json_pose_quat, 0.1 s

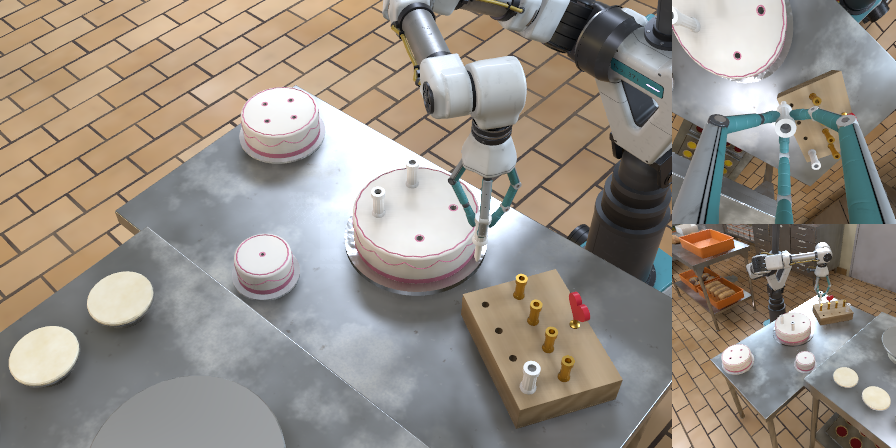R 541 38 242, 1 1 -100, -26 96 1, 15, tips 0 -13 199, 13 7 199, -12 7 199. Base. Camera 1246 674 1292, -37 -56 -74, -80 60 -6
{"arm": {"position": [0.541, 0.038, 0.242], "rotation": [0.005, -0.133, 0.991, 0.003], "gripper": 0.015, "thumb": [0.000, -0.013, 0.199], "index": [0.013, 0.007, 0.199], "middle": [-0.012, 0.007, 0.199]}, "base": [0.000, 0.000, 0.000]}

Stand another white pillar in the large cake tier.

{"arm": {"position": [0.508, -0.021, 0.235], "rotation": [0.000, -0.133, 0.991, 0.001], "gripper": 0.001, "thumb": [0.000, 0.000, 0.195], "index": [-0.004, -0.002, 0.192], "middle": [0.005, -0.003, 0.192]}}
